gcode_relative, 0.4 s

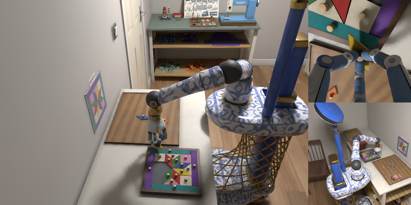R 484 304 864, 0 0 -100, 99 -16 0, 7, tips 0 -11 146, 11 6 146, -9 6 146. Base. Camera 377 1150 1717, 10 -80 -59, -99 -9 -5

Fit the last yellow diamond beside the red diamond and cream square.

G91 G1 X-27.4 Y78.6 Z-4.0 A-0.1 B-0.3 C14.9 S0.0
